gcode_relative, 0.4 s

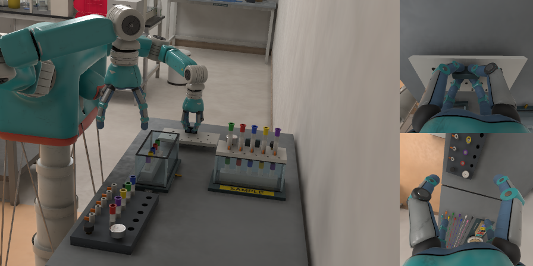R 319 -442 1166, 0 1 -100, 85 -53 -1, 119, tips 0 -66 123, 66 0 124, 0 66 123, -66 0 123. L 428 293 881, -1 0 -100, 78 62 0, 13, tips 0 13 121, 14 0 123, 0 -13 123, -13 0 123. Base. Camera 551 -1518 1555, -5 93 -36, 99 8 8

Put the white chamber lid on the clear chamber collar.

T2 G91 G1 X-10.7 Y-45.3 Z73.8 A0.1 B-0.1 C-20.8 S0.0
